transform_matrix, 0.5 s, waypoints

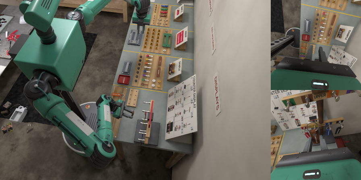R 479 -122 200, 82 0 -58, 0 -100 0, 26. L 456 377 460, -1 0 -100, 100 0 -1, 21. Base. Camera 578 -593 1299, -8 51 -85, 99 17 1
right matrix: 0.576 0.000 0.818 0.479 0.001 -1.000 -0.001 -0.122 0.818 0.001 -0.576 0.200; gripper: 0.026
left matrix: -0.001 1.000 -0.006 0.456 1.000 0.001 -0.001 0.377 -0.001 -0.006 -1.000 0.460; gripper: 0.021
base: 0.000 0.000 0.000

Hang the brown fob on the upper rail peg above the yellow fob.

right matrix: 0.382 0.000 0.924 0.525 0.000 -1.000 0.000 -0.118 0.924 0.000 -0.382 0.225; gripper: 0.000
left matrix: -0.001 1.000 -0.005 0.456 1.000 0.001 -0.002 0.377 -0.002 -0.005 -1.000 0.460
